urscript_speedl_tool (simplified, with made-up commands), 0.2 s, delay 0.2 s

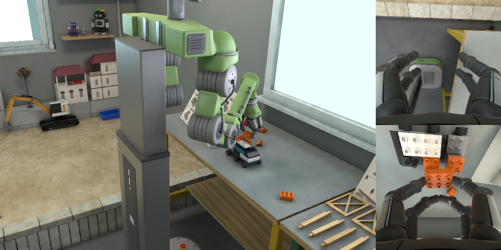R 311 670 1464, 15 98 11, -55 -1 84, 41, tips 19 -27 146, 18 30 146, -18 5 140, -18 -5 140. L -229 739 1843, 0 100 0, 86 0 50, 72, tips 18 44 147, 18 -44 146, -18 -43 147, -18 43 147. Base. Camera 798, 1 40 92, 100 -2 0

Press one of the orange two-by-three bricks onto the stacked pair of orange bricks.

right: speedl(in_tool([0.004, -0.003, 0.000, 0.01, 0.01, 0.05]), a=5)
right: rq_move(202)
right: set_thumb([0.000, 0.000, 0.000])
right: set_index([0.005, 0.001, 0.000])
right: set_middle([0.000, 0.000, 0.000])
right: set_ring([0.000, 0.000, 0.000])
left: speedl(in_tool([0.000, 0.000, 0.000, 0.00, 0.00, 0.00]), a=5)
left: rq_move(110)
left: set_thumb([0.000, 0.000, 0.000])
left: set_index([0.000, 0.000, 0.000])
left: set_middle([0.000, 0.000, 0.000])
left: set_ring([0.000, 0.000, 0.000])
set_base([0.000, 0.000, 0.00])
